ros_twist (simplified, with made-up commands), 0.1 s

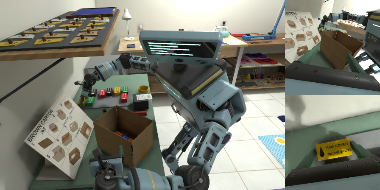R 619 -572 30, 44 -14 -89, -31 -95 0, 110. L 573 188 223, -25 -94 -24, -97 25 -1, 95. Base. Camera 631 742 802, -32 -80 -51, -92 39 -4

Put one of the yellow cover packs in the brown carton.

right_twist: {linear: {x: 0.000, y: 0.000, z: 0.000}, angular: {x: 0.00, y: 0.00, z: 0.00}}
right_gripper: {position: 0.106}
left_twist: {linear: {x: 0.000, y: 0.000, z: 0.000}, angular: {x: 0.00, y: 0.00, z: 0.00}}
left_gripper: {position: 0.095}
cmd_vel: {linear: {x: 0.000, y: 0.000}, angular: {z: 0.00}}
